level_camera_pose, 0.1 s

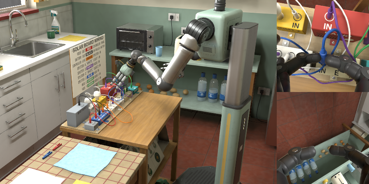R 266 812 2343, -27 83 49, -82 -47 32, 20, tips 0 -20 129, 23 101 130, 0 18 131, -23 103 129. L -132 800 2158, -53 84 13, 28 3 96, 5, tips 0 13 128, 23 -77 145, 0 -10 132, -23 -78 145. Base. Camera 947, 0 37 93, 100 -1 0
R566703836473583549418453532020t500500500i500500500m500500500r500500500 L467700790447584513528503596005t500500500i500500500m500500500r500500500 B500500500

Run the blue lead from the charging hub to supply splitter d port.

R567703836t500500499i500502499r500501501 L465700789445583503514506599000t500489493m500521485
